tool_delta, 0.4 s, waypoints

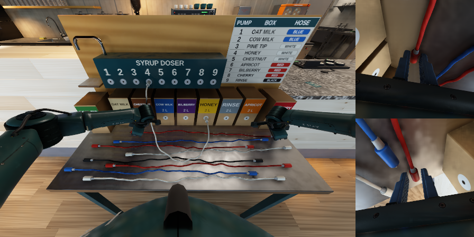R 513 482 411, 52 83 19, 4 -25 97, 25. L -234 482 442, -49 83 28, -4 30 -95, 19. Base. Head 0 41. Camera 1302, 0 66 75, 100 0 0

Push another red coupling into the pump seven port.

R500502503519500488496 L502498503478500513511
